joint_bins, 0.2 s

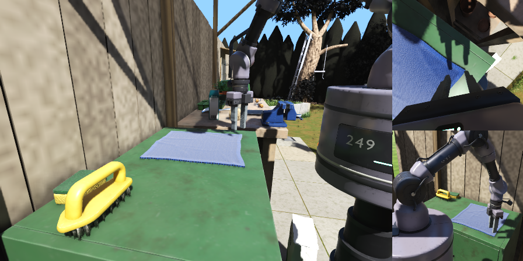R joints 75 49 104 -8 31 4, 146 -443 47, 0 0 -100, -100 -4 0, 40. Torso joints 278. Camera 727 156 251, -51 -82 -26, -85 53 -1

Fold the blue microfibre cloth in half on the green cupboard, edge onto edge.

129 131 126 129 128 129 93 128
